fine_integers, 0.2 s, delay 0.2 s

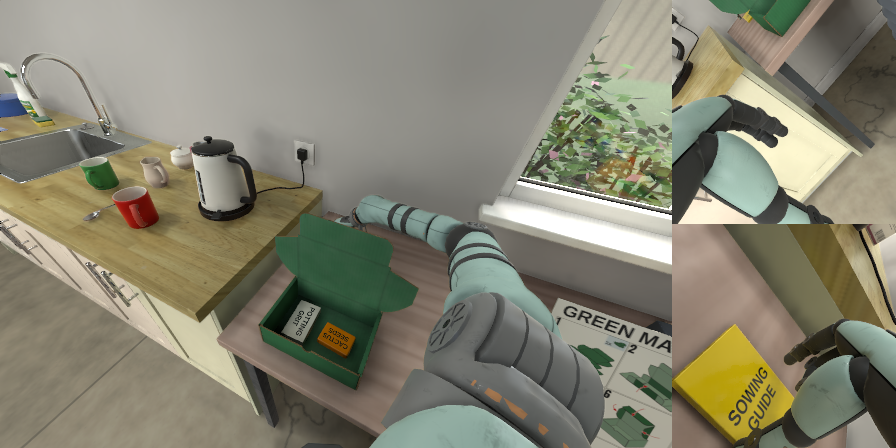R 496 -573 852, 4 -15 -99, 97 25 0, 51, tips 14 -4 105, 13 82 105, 5 36 63. L 379 290 959, 0 0 -100, -23 97 0, 75, tips 13 4 104, 18 -83 106, 4 -83 105. Base. Head -47 35. Camera 97 -65 1424, 51 -60 -62, -73 -68 6
49609,-57272,85238,18449,23836,-1372,5069,1355,-395,10461,1297,8244,10512,539,3625,6281,37919,28998,95869,3706,-31179,-34,7498,1265,446,10436,1827,-8338,10574,368,-8285,10542,0,0,0,-8203,6099

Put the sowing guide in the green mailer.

49194,-57362,84958,18528,23917,-1366,5216,1305,-510,10453,1281,8374,10533,533,3636,6317,37914,28997,95869,3705,-31178,-24,7530,1251,446,10433,1821,-8333,10575,374,-8277,10546,-4,-1,-3,-8201,6100
